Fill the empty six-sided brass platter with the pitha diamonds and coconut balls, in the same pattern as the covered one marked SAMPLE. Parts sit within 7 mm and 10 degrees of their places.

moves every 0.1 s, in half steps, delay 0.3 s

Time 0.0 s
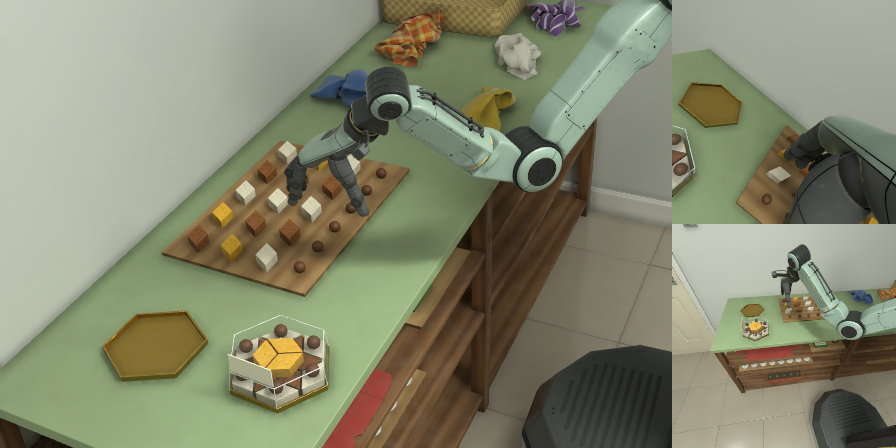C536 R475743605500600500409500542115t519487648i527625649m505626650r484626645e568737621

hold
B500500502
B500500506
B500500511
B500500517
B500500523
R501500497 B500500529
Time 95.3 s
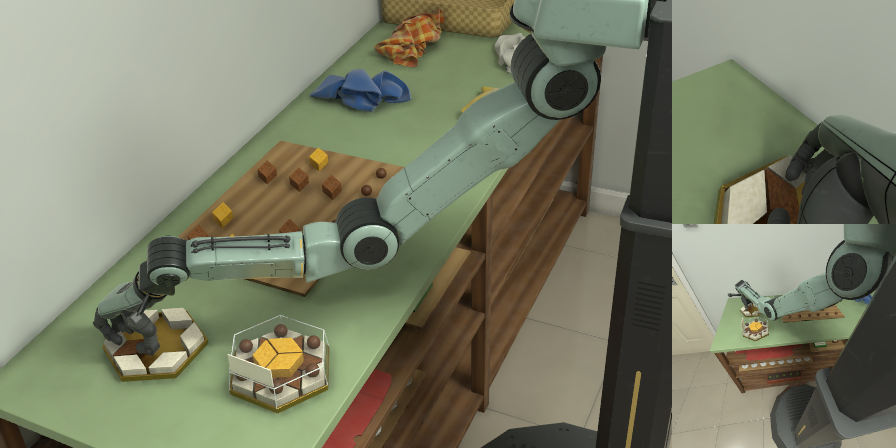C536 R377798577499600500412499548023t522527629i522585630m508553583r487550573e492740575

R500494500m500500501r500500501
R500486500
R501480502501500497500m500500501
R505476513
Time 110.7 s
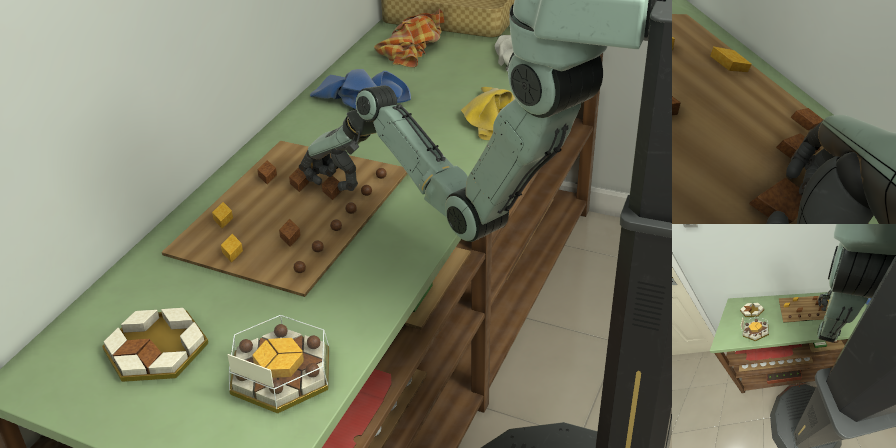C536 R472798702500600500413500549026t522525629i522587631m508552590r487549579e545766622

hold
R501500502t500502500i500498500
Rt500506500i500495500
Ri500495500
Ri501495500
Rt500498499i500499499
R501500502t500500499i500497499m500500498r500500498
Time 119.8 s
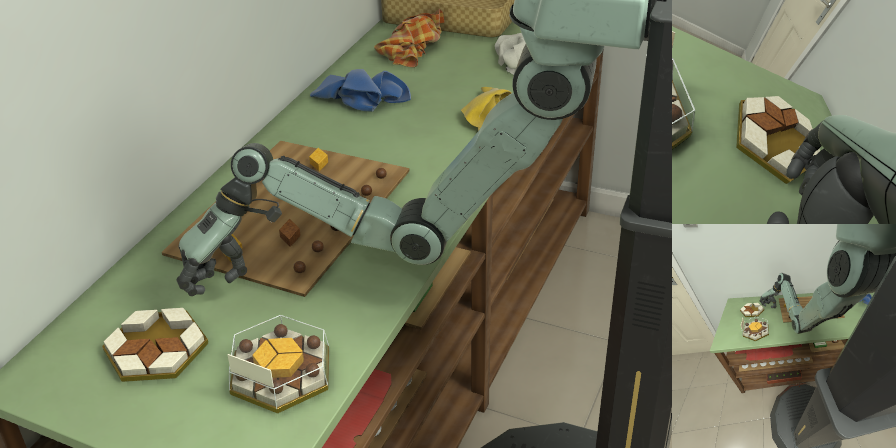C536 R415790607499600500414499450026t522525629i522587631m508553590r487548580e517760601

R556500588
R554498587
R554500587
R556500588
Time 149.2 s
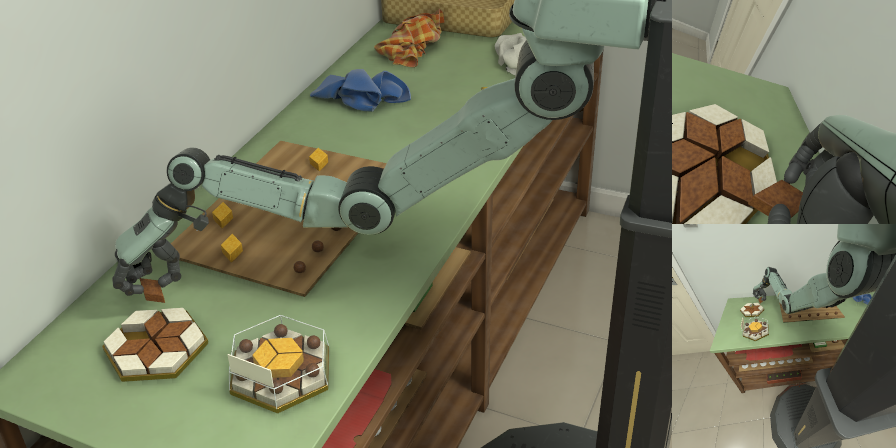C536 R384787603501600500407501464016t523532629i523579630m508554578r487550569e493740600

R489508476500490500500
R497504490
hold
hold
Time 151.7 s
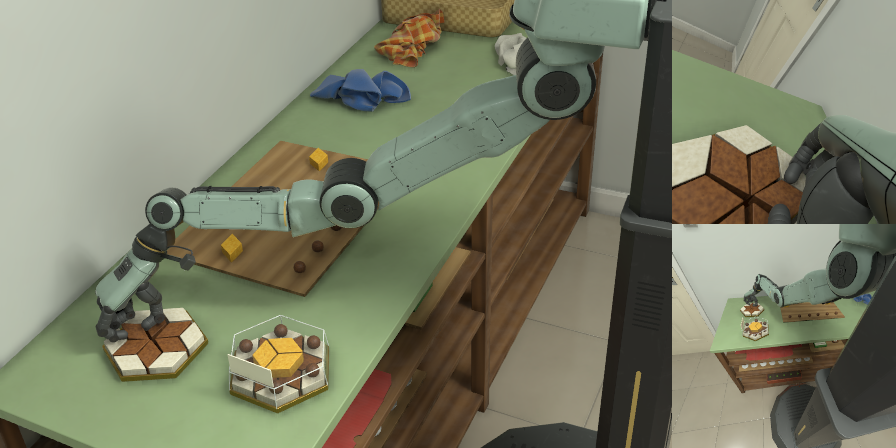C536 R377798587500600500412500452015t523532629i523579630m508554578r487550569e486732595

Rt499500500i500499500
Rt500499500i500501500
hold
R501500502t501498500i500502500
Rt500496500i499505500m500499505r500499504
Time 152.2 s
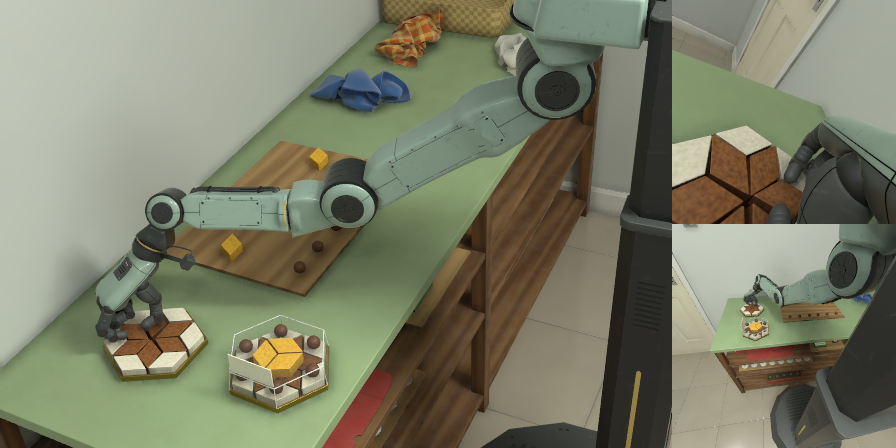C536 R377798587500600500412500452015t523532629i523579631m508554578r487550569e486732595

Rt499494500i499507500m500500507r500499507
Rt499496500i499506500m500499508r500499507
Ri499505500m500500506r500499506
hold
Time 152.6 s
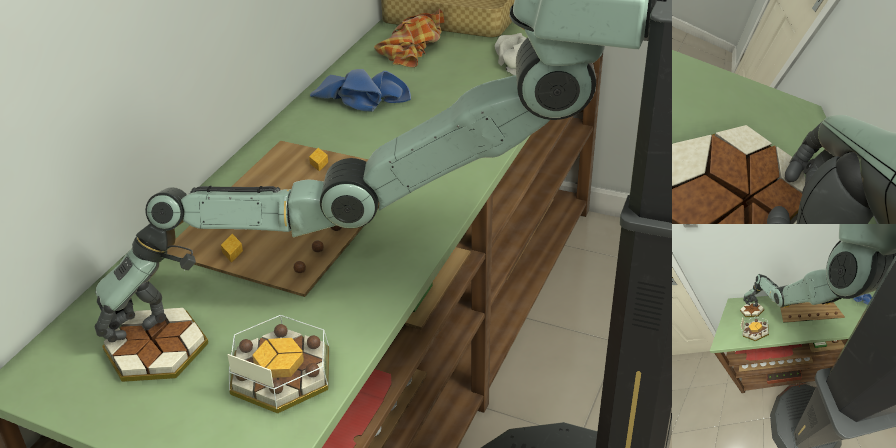C536 R377798587500600500412500452021t523528629i523583630m508553581r487550571e486732595

R500498500m500500502r500500502
R500492500
R500486500i500499500r500500501
R500482500i500498500
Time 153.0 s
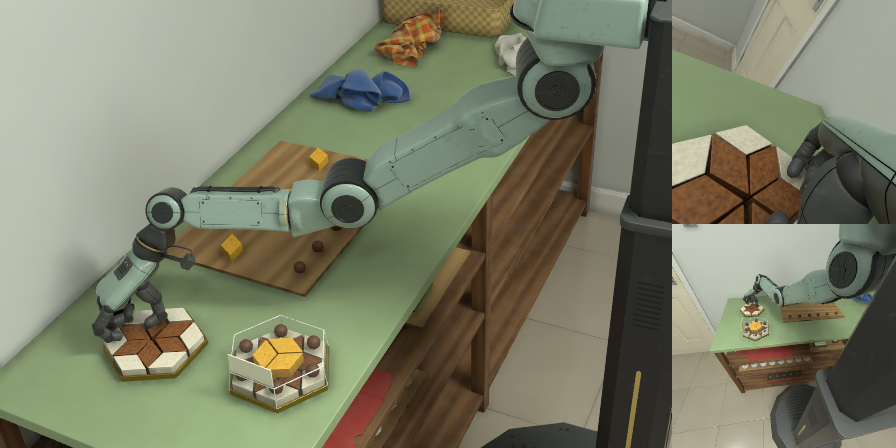C536 R377798587500600500412500452026t522525629i522589630m508553588r487548579e486732595

R510478506501500502500t500504500i500497500
R528478514504498503500t500505500i501495500
R544480522505498502500t500500499i500499500
R555484530506498503500t500501499i500498499m500500498r500500498
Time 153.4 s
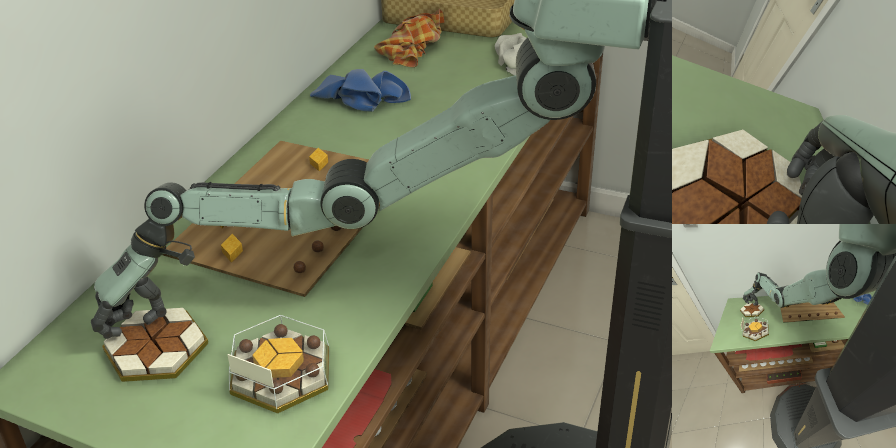C536 R377795587500600500412500452025t522525629i522588630m508552589r487548580e486732595

R562490535509498504500t500498500i500499500m500500501r499500500
R571494539509498504500t500500501i500500501m500500501r500500501
R578494544511496503500t500501500i500498500m499500500r500500499
R586496549512496505500t500501500i500498500m499500500r501500500
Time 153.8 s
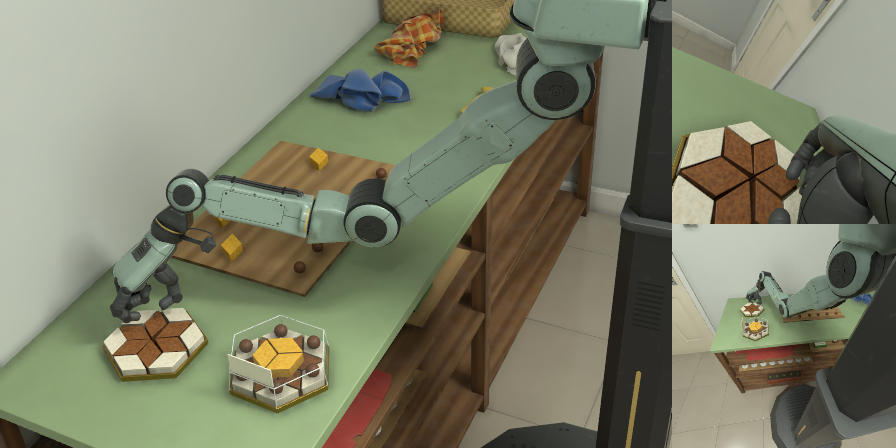C536 R385791592497600504413499451022t522528628i522585630m508552589r487548579e495744595

R591496551512496505500
R592498553512496505500m501500501r500500501
R591498551512496505500i500501500
R591498551514496504500t500501500i500500499
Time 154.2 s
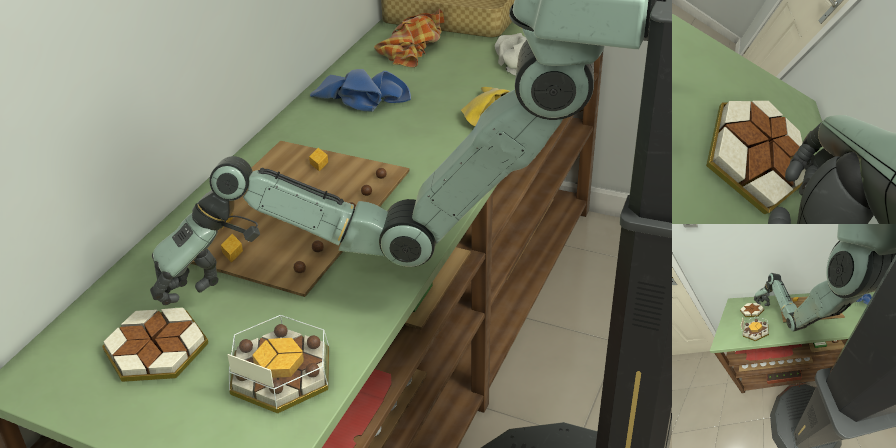C536 R405789603491599513414499449020t522529628i523583630m507552589r487548579e511757597

R592498553514496504500i500499500
R592498553512496505500i500499500
R592498553512498505500
R588498550513498507500
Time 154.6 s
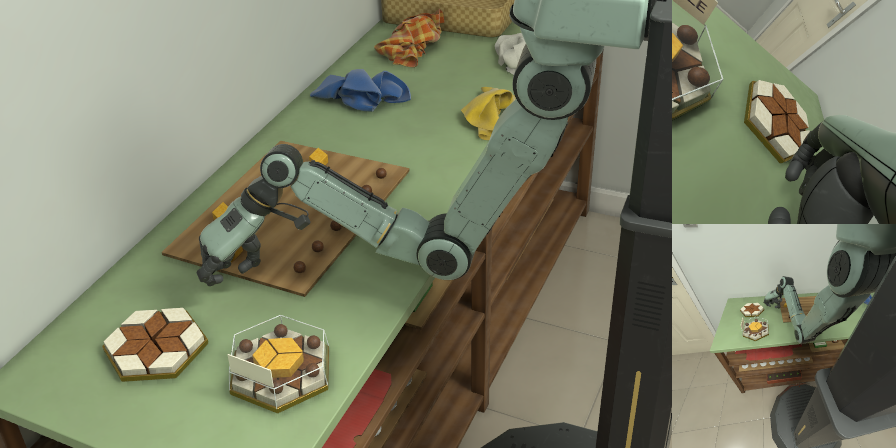C536 R425788615485596522416499446019t522529628i523583630m508552590r487548580e528767597

R581500545513496507500
R568502538512496505500
R549502528511498503500
R531502520508498502500
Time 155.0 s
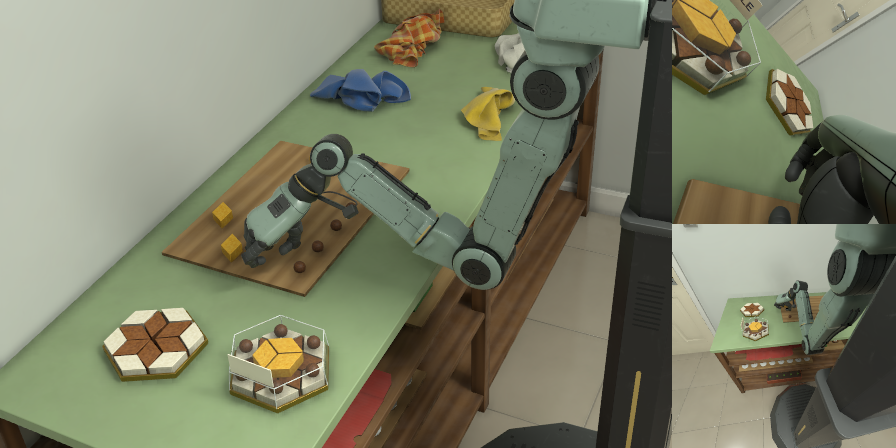C536 R442787625479593529417498444018t522530628i523582630m508552590r487548580e545773596

R515500510
hold
hold
hold
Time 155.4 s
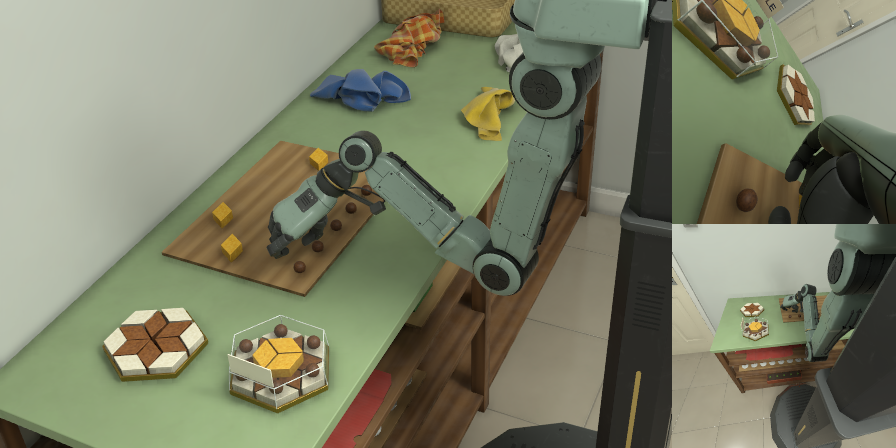C536 R454787632474590535419499442018t522530628i523582630m508552590r487548580e554775593

hold
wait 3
R500522500
R498544501500502500500
R499554498
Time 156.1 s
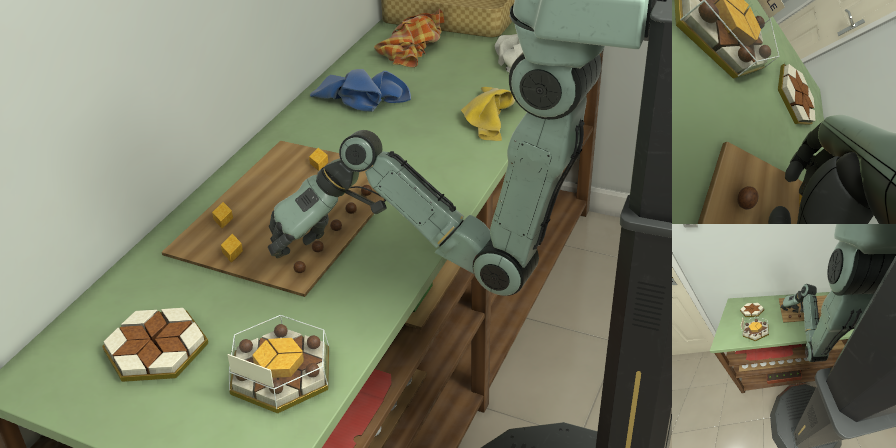C536 R454787632474590535419500442018t522530628i523582630m508552590r487548580e554775593

R499552498
R500538500
R500520500
R502508499
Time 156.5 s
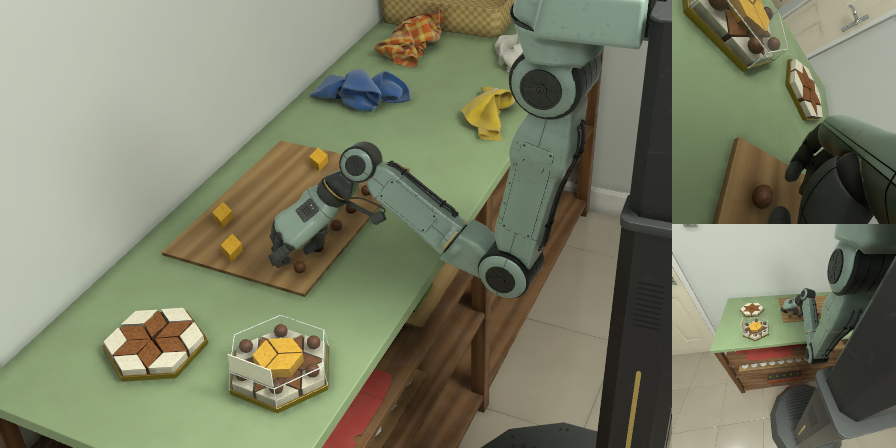C536 R454795632475590536418500443018t522530628i523582630m508552590r487548580e557776591

hold
hold
hold
R501500502
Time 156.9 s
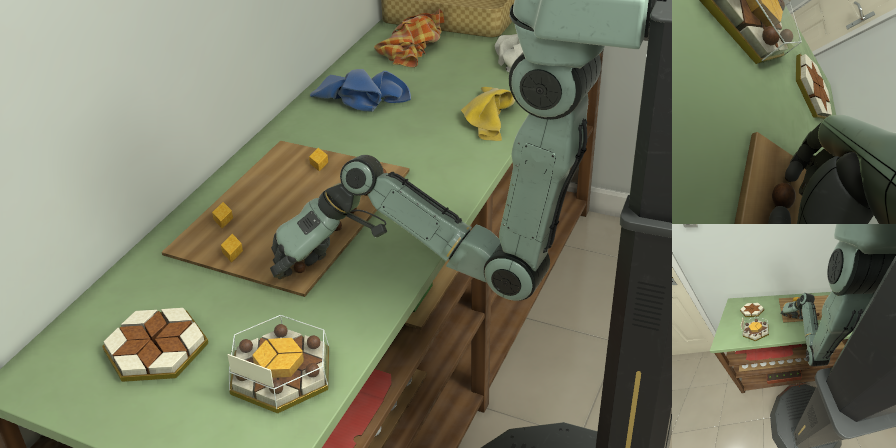C536 R454801632475590536418500443018t522530628i523582630m508552590r487548580e559776590

R499502503t500501500i500499500
R499502503t500504500i500495500
Rt500505500
Ri501495500
Ri501495500
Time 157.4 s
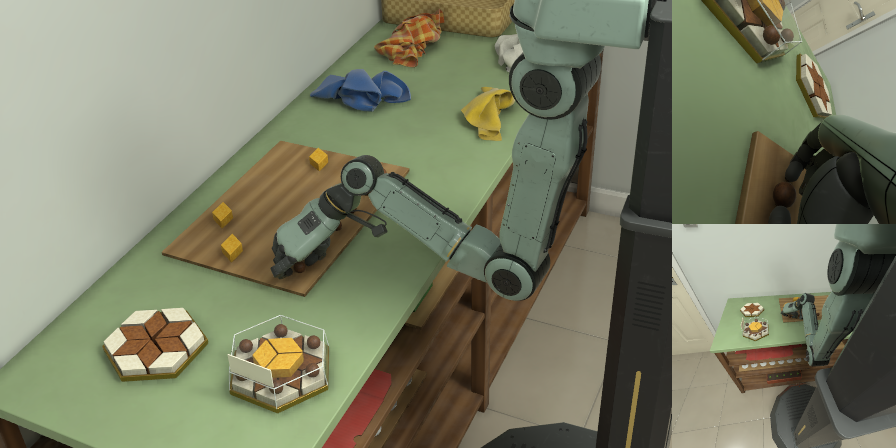C536 R454801632475590536418500443017t522530628i523582630m508552590r487548580e559776590

Rt500502500i501495500
Rt500499499i500499499m500500499
Rt501501499i500499499m500500496r500500497
R500498500r500500496
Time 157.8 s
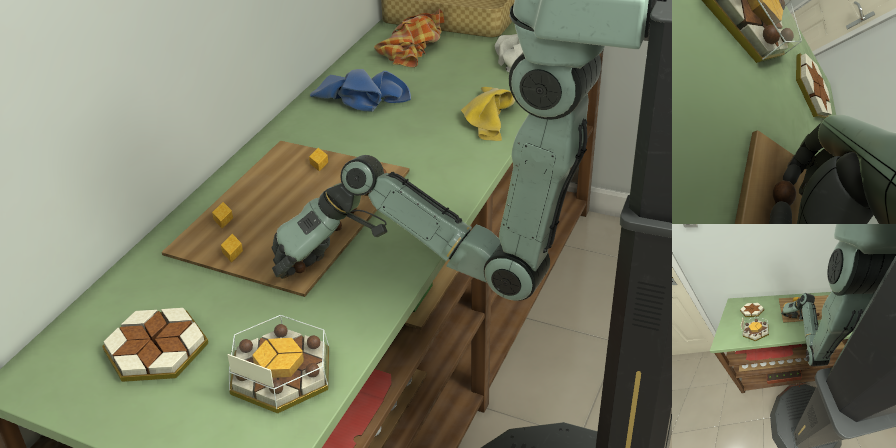C536 R454801632474590536418500443010t522534629i524576631m508552590r487548580e559776590

R500492500t500503499i500497499m500500496
R500484500m500500496r500500497
R500472500m500500496r500500497
R497462499m500500497r500501497
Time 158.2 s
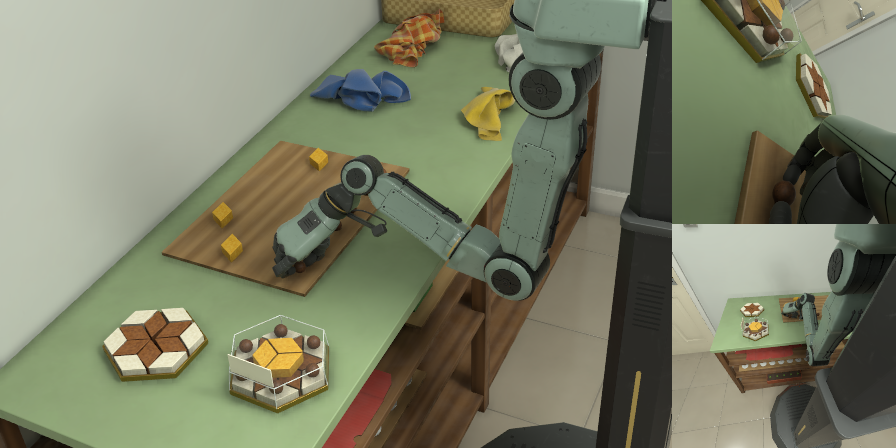C536 R454801632475590536418500443010t523534628i524575630m508552587r487549577e559776590

R478462489502498499500t500501500m500501497r500501498
R455468476501494497500
R433476461499490498500r500501499
R418482453498490501500
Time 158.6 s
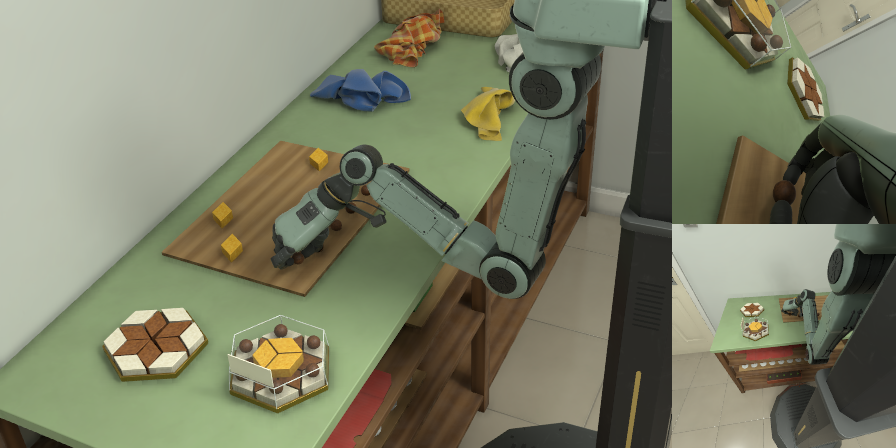C536 R453794632474590536418500443009t523536628i524575630m508553581r487549573e557776591

R412490450500490500500
R410494451500490500500
R410496451499490503500
R410498451499488503500
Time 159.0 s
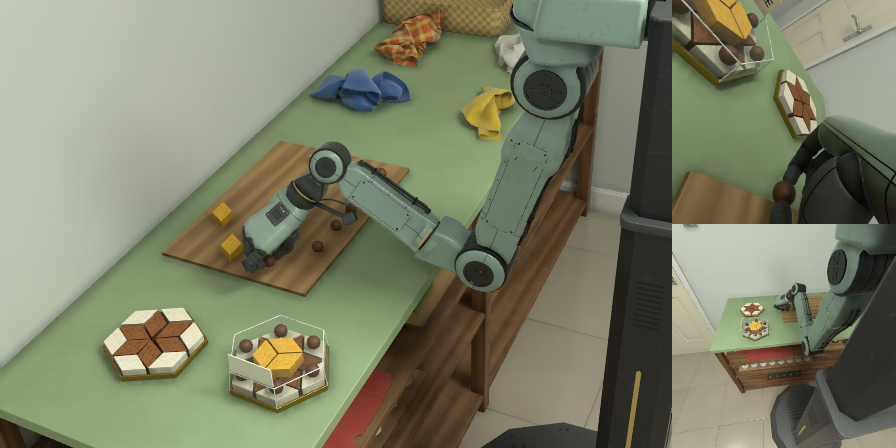C536 R437789623473590534422501437010t523535629i524575630m508553580r487550572e546773595

R412498450499488503500
R411498448499490503500
R412498450498490501500
R410498451498488501500
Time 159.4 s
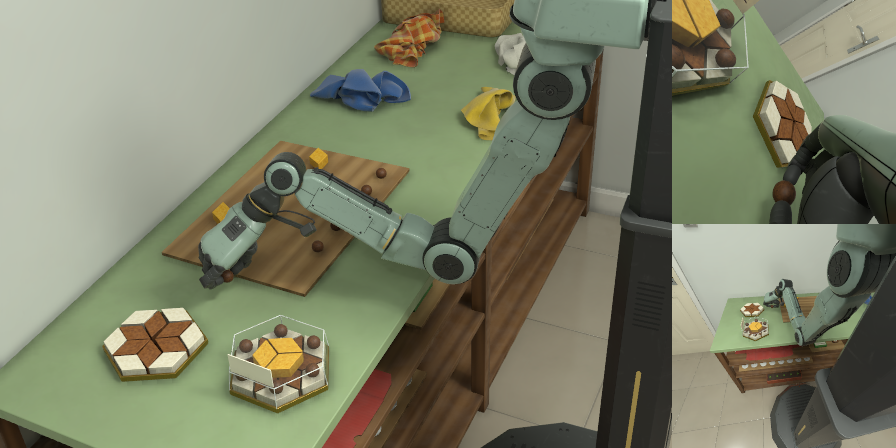C536 R417789612471590532428501431010t523535629i524575630m508553580r487550572e531768596

R410498451499488503500
R412498450499490503500
R413498452499490503500
R415498453499490503500
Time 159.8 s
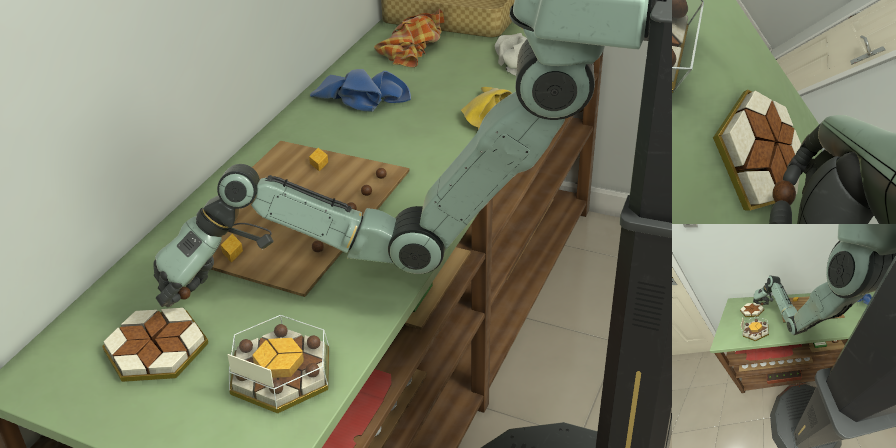C536 R397788600469590529433501425010t523535629i524575630m508553580r487550572e515760594

R424498459499490503500
R434500465499490503500
R449500473499490503500
R464498481499492503500
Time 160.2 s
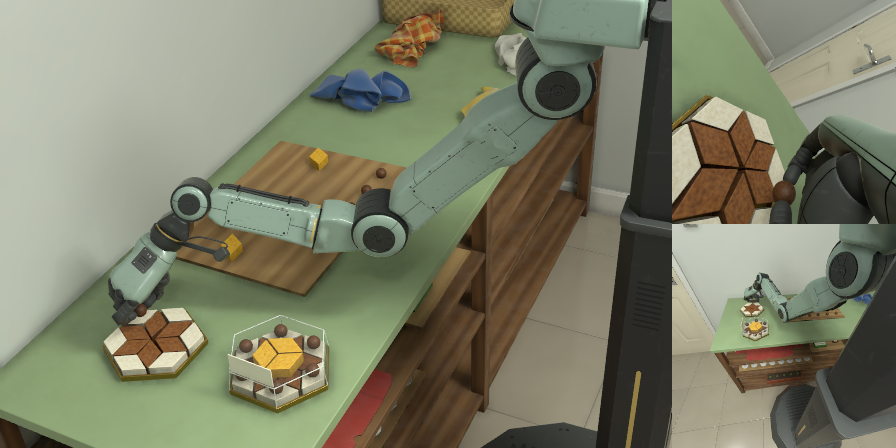C536 R380788591467590527438501421010t523535629i524575630m508553580r487550572e498747592

R479498491
hold
hold
hold
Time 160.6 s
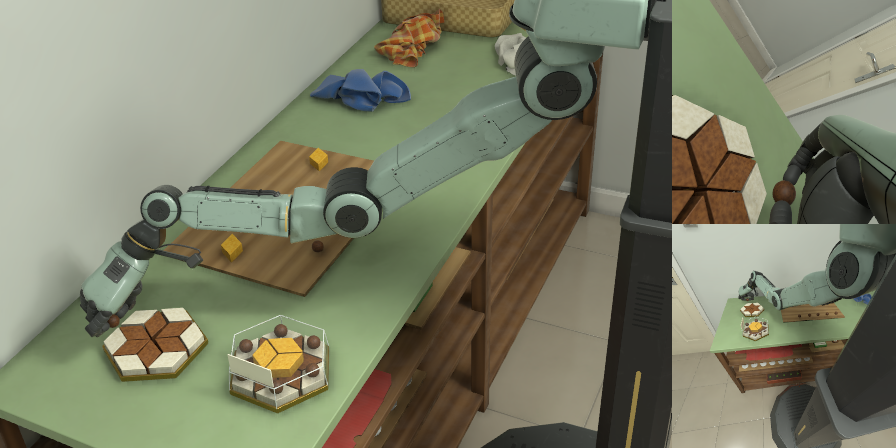C536 R367788584464590524444500417010t523535629i524575630m508553580r487550572e487734591

R500520500
R499538498
R499538498
R500528500501500502500
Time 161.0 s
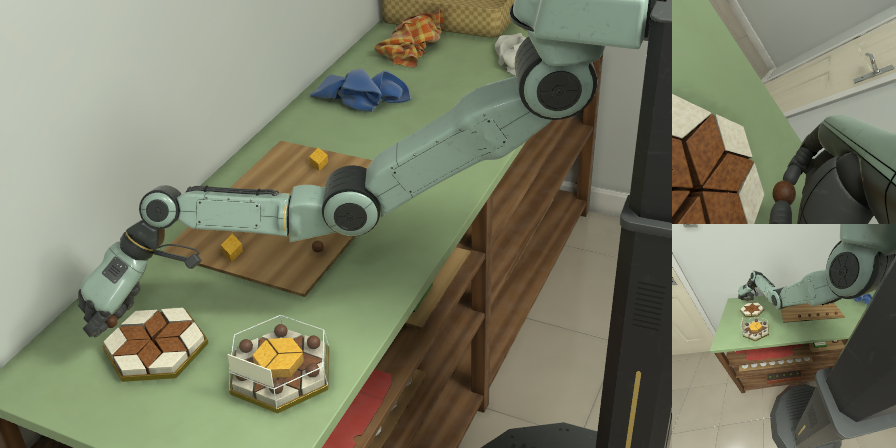C536 R367788584464590524444500417010t523535629i524575630m508553580r487550572e486733591

R503520501
R503514501
R500506500
hold
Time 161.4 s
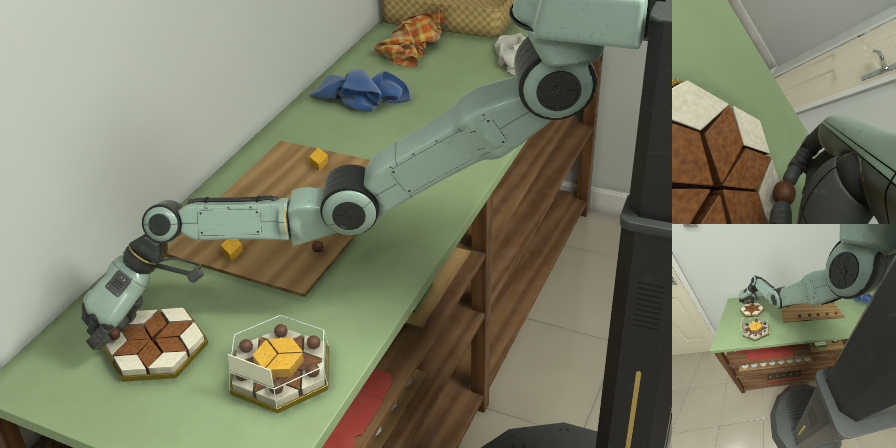C536 R367796583464590524444500417010t523535629i524575630m508553580r487550572e486732590

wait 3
Ri500499500
Rt500499500i500501500
R499500498
Rt500499500i500501500
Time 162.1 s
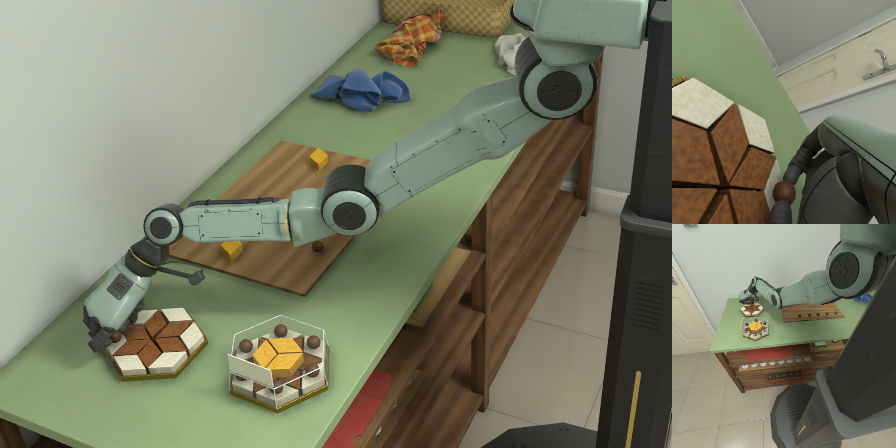C536 R367797583463590524444500417010t523535629i524575630m508553580r487550572e486732590

Rt500498500i500501500
Rt500496501i499503500
Rt500494500i499506500m500499503r500499502
Rt500497500m500499506r500499505
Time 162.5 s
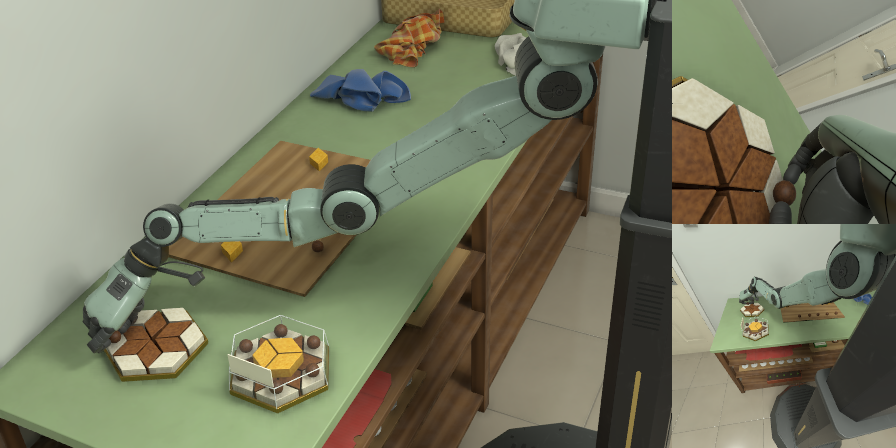C536 R367797583463590524444500417012t522534629i523577631m508553580r487550572e486732590

Rm500500507r500499506
Rt500501500m500500505r500499505
R501492502m499500503
R501484502m499500502
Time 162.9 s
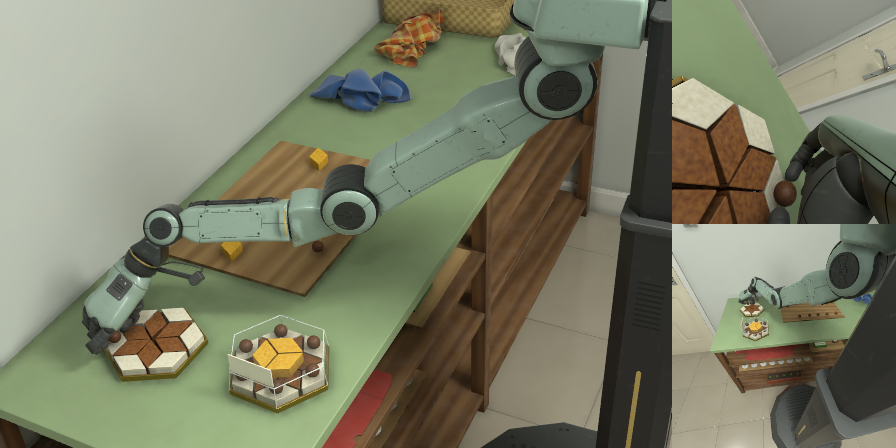C536 R367797583463590524444500417019t522529629i523583631m508552584r487549575e486732590

R501472502r500500501
R502464504t500498500i500502500m500500501
R513462520498504496500t500495500i500505500
R528468539496508493500
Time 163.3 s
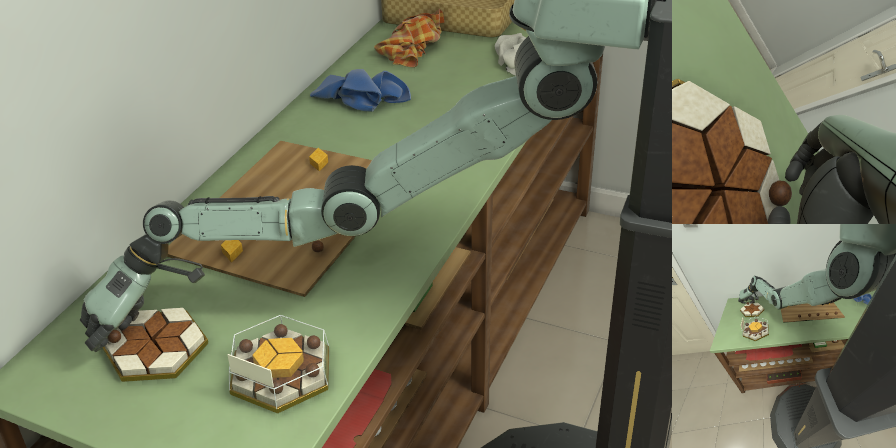C536 R367795583463590524444500417019t522530629i523583631m507552589r487548579e486733590

R544478560493510490500
R554486575492512489500
R557494581491514487500
R557498581491514487500
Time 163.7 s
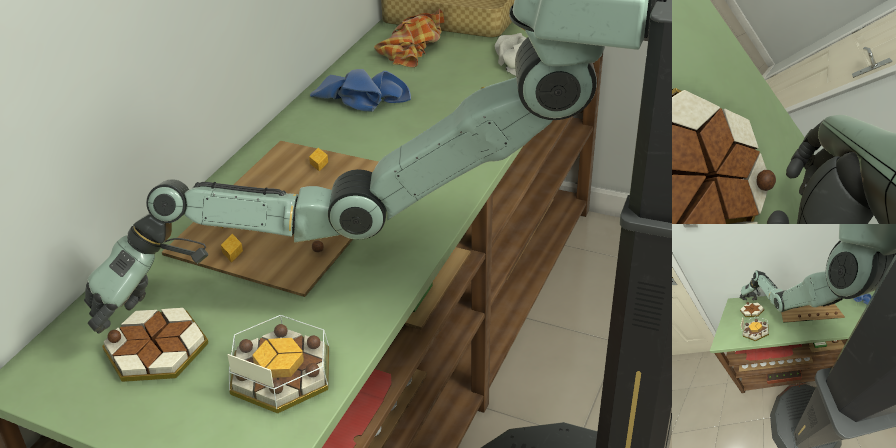C536 R371787589467591524441500419026t522525629i523588631m508552589r487548580e489736592

R558500582491514487500
R560502581491514487500
R560500581489514488500
R558502582489514488500
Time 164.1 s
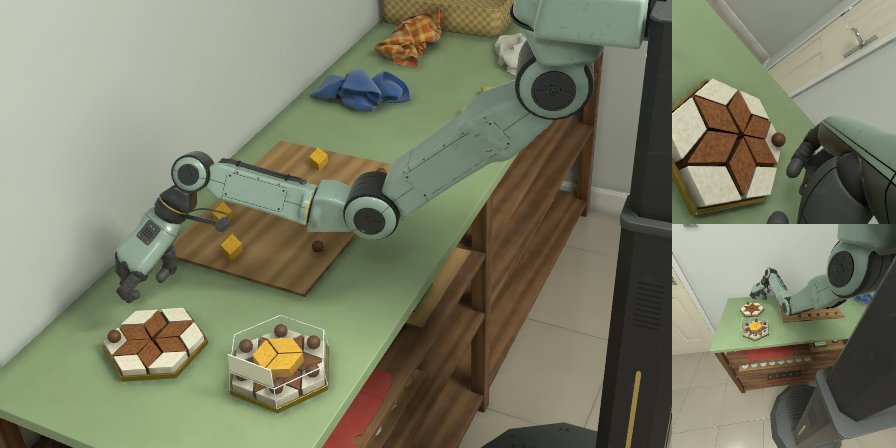C536 R384786607477595520433500426026t522525629i523588631m508552589r487548580e496743600

R557502585490514490500
R559502584490514490500
R560504581490514490500
R556506579490514490500
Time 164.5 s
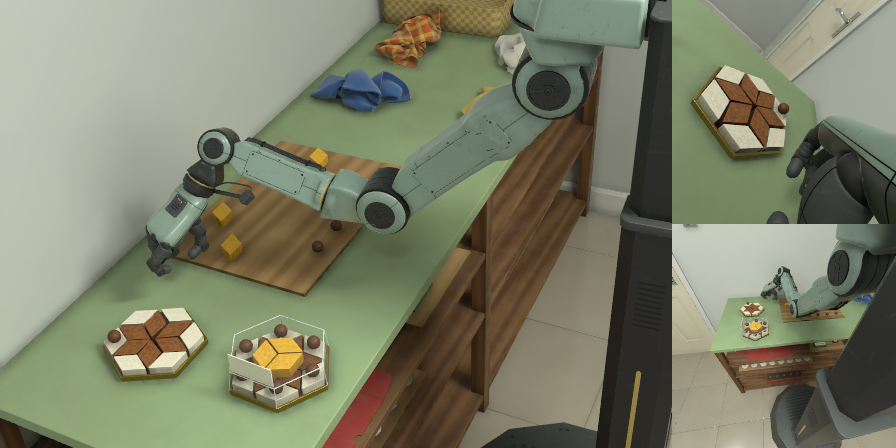C536 R396786622486598515427499432026t522525629i523588631m508552589r487548580e502747609

R552510572487514489500
R544512560488514491500
R531512545492512493500
R521512530494508494500
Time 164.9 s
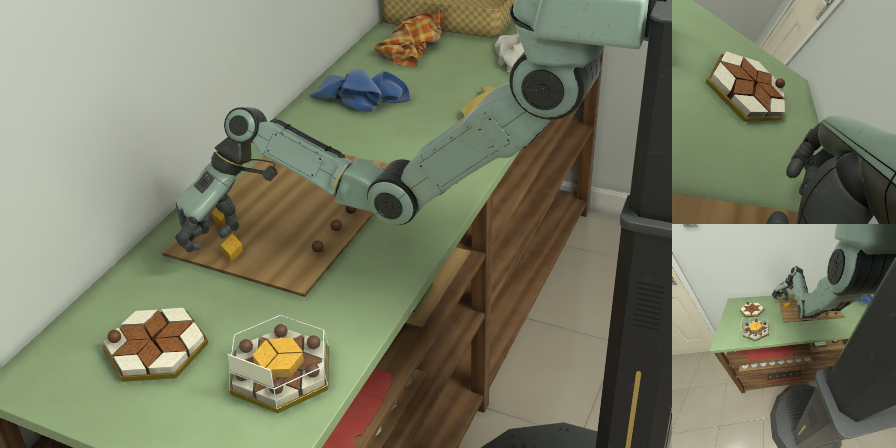C536 R411787642495600507419500442026t522525629i523588631m508552589r487548580e508749618

R509508513496504497500
R502502504499502498500
hold
R500498500
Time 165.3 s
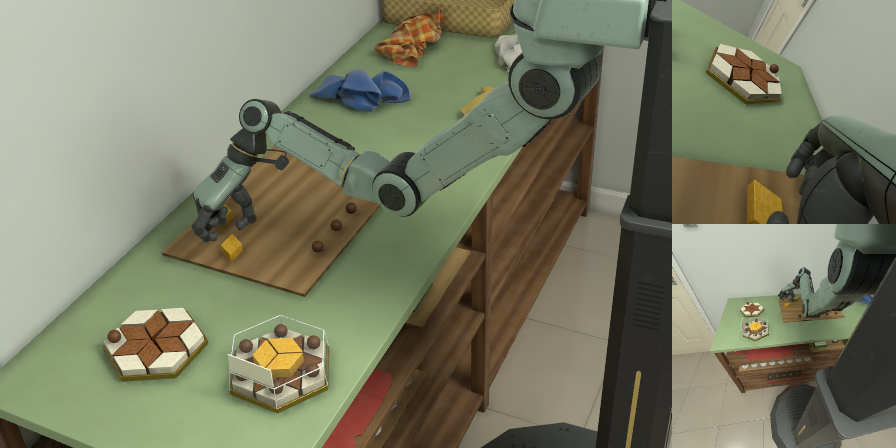C536 R418790651500600500415500448026t522525629i523588631m508552589r487548580e511748623

R500502500
R501514502
R501528502
R501538502
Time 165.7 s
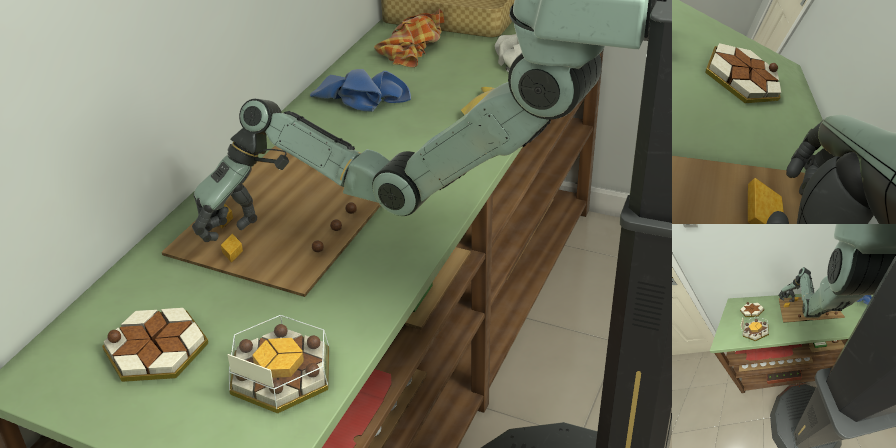C536 R418790651500600500414500448026t522525629i523588631m508552589r487548580e511748624

R499540498
R499532498
R500518500
R500508500
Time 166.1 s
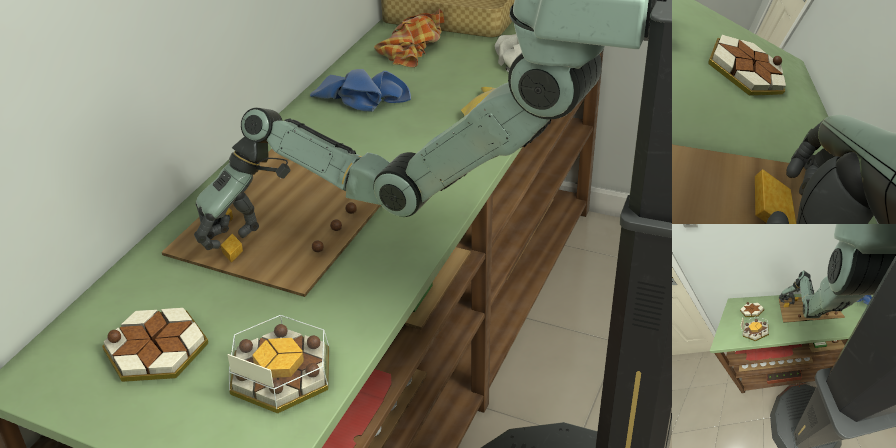C536 R418797651501600500414500448026t522525629i523588631m508552589r487548580e511748623

hold
hold
hold
Rt500504500i500496500
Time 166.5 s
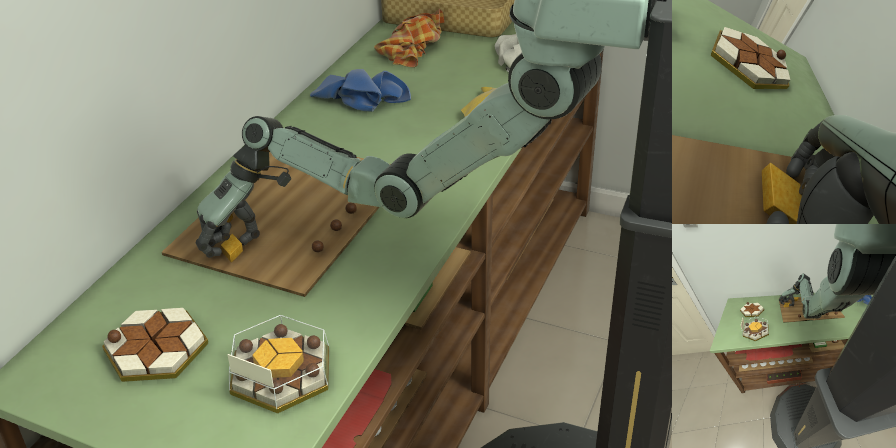C536 R418800651500600500414500448026t522525629i523588631m508552589r487548580e512749623

Rt500505500i500495500
Ri500495500
Rt500503500i501495500
Rt500499499i500498499
R501500502t500501499i500497498m500500497r500500497
R501496502t500503499i500497498m500500496r500500496
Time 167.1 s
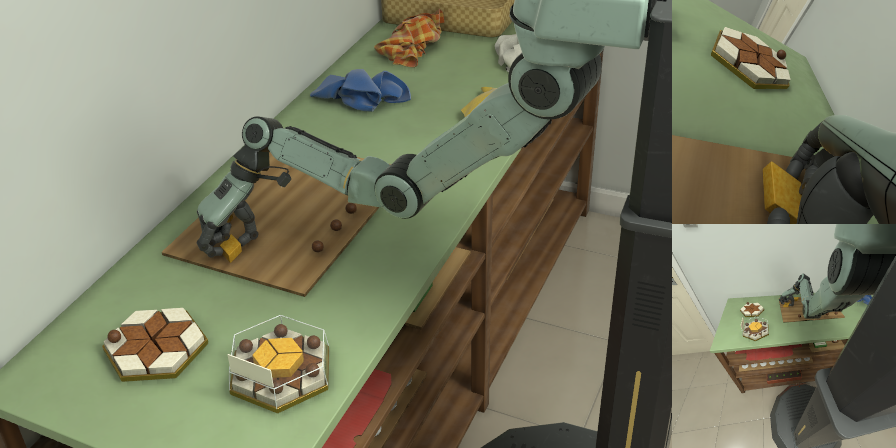C536 R418800651500600500414500448021t522528629i522584631m508552589r487548580e512749623

R500488500t501505499i501496499m500500496
R500476500m500500496r500500497
R500466500t500504499i500495499m501500496r500500497
R495464487500502500500t500504499i500495499m501500496r500500497
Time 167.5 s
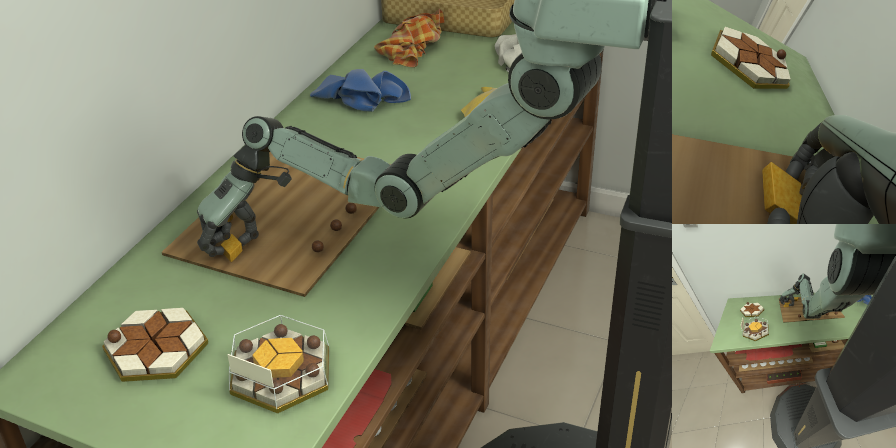C536 R418800651500600500414500448020t522528629i523582630m508553587r487548577e512749623

R487468464500508500500t500504499m500500496r500501497
R476476435500512500500m500500496r500501497
R471482416500516500500
R466488407500520500500m500501497r500501497
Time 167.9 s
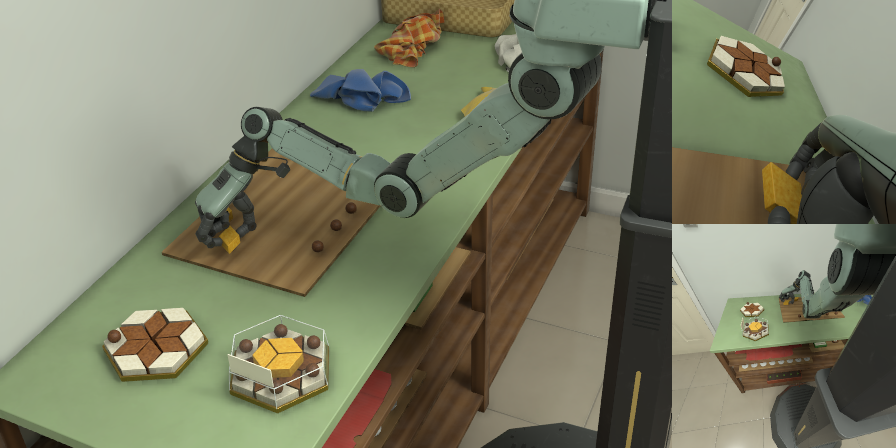C536 R417793650500600500414500449018t523530628i523581630m508553582r487548573e512749623

R465494405500520500500
R465494405500518500500
R467494404500518500500r499502499
R466494403498520501500t500504499i501495498
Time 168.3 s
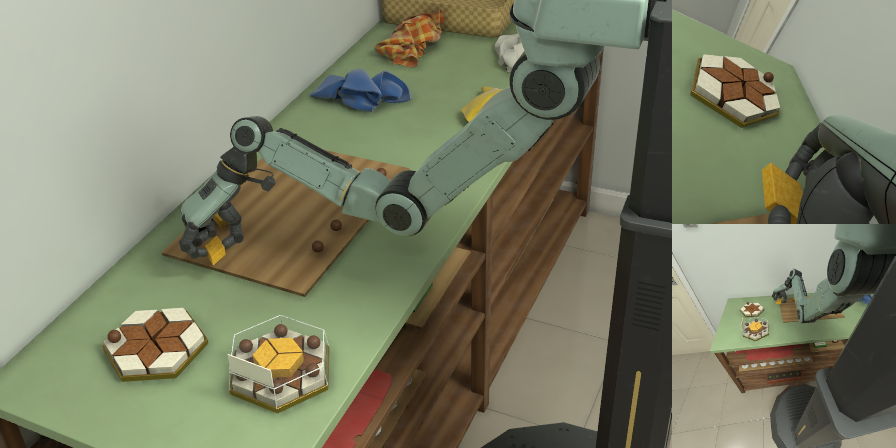C536 R412790636500600500409500458017t523530628i523581630m508553578r487550570e511753613

R466496403499520503500
R466496403501518502500
R466496403500518500500
R468496411500520500500
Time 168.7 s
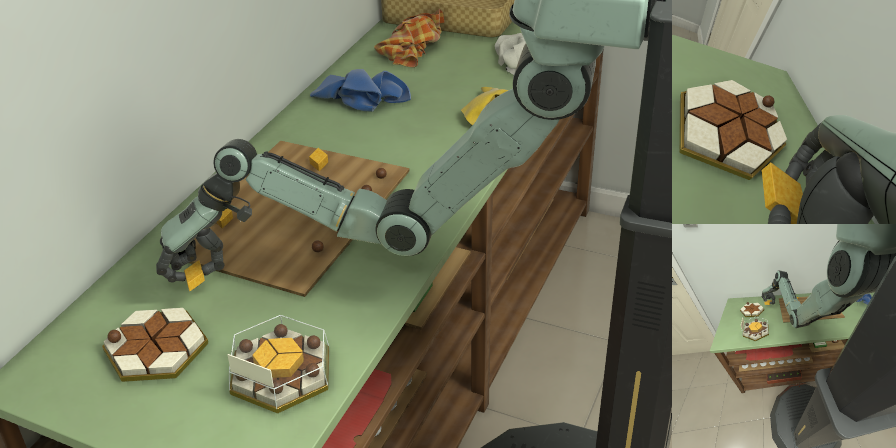C536 R403788612501600500403501475017t523531628i523581630m508554576r486552568e510756601

R471496420501520502500
R476496435501516502500
R484498454500512500500
R490500473498508501500
